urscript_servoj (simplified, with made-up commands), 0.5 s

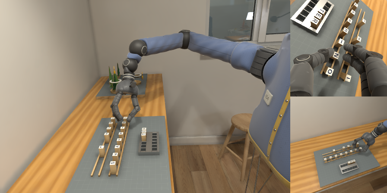R joints 104 59 -98 115 -53 22 129, 726 -169 94, 10 63 -77, 88 31 36, 22, tips 0 -23 177, 15 22 178, -15 22 178. Torso joints 489. Base. Camera 558 710 543, 7 -93 -37, -100 -5 -6
servoj([1.8131, 1.0348, -1.7107, 2.0031, -0.9186, 0.3926, 2.2593])
rq_move(218)
set_thumb([0.000, -0.023, 0.177])
set_index([0.015, 0.022, 0.178])
set_middle([-0.015, 0.022, 0.178])
set_torso([0.489])
set_base([0.000, 0.000, 0.0000])

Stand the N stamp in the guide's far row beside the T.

servoj([1.7779, 1.0380, -1.7159, 2.0065, -0.8995, 0.3641, 2.2436])
rq_move(227)
set_thumb([0.000, -0.021, 0.177])
set_index([0.015, 0.019, 0.178])
set_middle([-0.015, 0.019, 0.178])
set_base([0.000, 0.000, 0.0001])
